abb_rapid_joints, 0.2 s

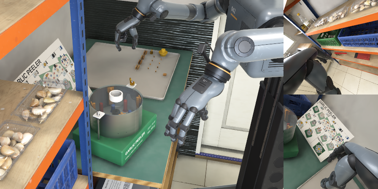R joints -6 58 0 135 41 -77 35, 485 -316 246, 0 1 -100, 100 3 0, 32, tips 17 10 124, 26 72 125, 6 44 75, -13 40 66. L joints 65 134 -65 123 -88 55 -134, 427 431 384, -1 -1 -100, -87 -50 1, 96, tips 17 13 122, 29 -106 123, 6 -107 125, -18 -107 121. Torso joints 742. Base. Camera 690 1153 958, -16 -83 -54, -98 17 3
T_ROB_R: MoveAbsJ [-6.1,58.3,-0.3,135.3,41.5,-76.5,35.4], vmax, fine, tool0;
T_ROB_R: g_MoveTo 31.7;
T_ROB_R: Set_thumb [16.9,9.6,124.0];
T_ROB_R: Set_index [25.8,71.8,125.2];
T_ROB_R: Set_middle [5.6,43.9,75.0];
T_ROB_R: Set_ring [-13.1,40.1,66.2];
T_ROB_L: MoveAbsJ [64.6,134.1,-65.2,122.9,-87.7,55.2,-134.4], vmax, fine, tool0;
T_ROB_L: g_MoveTo 96.0;
T_ROB_L: Set_thumb [16.9,12.6,122.0];
T_ROB_L: Set_index [29.1,-106.0,123.5];
T_ROB_L: Set_middle [5.6,-106.9,124.6];
T_ROB_L: Set_ring [-18.0,-107.0,121.0];
Set_torso [742.0];
Set_base [0.0,0.0,0.0];

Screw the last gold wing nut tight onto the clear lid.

T_ROB_R: MoveAbsJ [-11.6,57.9,6.6,131.1,42.8,-73.8,31.8], vmax, fine, tool0;
T_ROB_R: g_MoveTo 19.4;
T_ROB_R: Set_thumb [16.9,17.9,123.9];
T_ROB_R: Set_index [25.3,62.3,125.2];
T_ROB_R: Set_middle [5.6,43.8,74.7];
T_ROB_R: Set_ring [-13.4,40.1,65.9];
T_ROB_L: MoveAbsJ [64.6,134.1,-65.1,122.9,-87.7,55.2,-134.3], vmax, fine, tool0;
Set_base [-0.1,0.0,0.0];
